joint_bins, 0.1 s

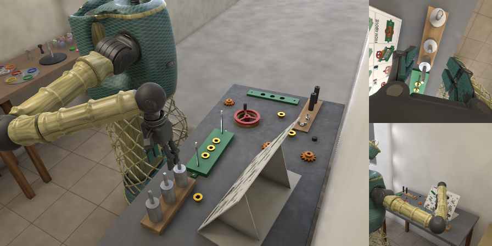R joints 160 95 30 126 -88 -100 -55, 504 -509 218, 1 1 -100, -100 1 -1, 68. Torso joints 644. Base. Camera 982 -1029 862, -47 65 -59, 85 52 -10

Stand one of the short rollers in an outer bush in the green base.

124 128 130 128 127 129 127 155 128 128 128 128
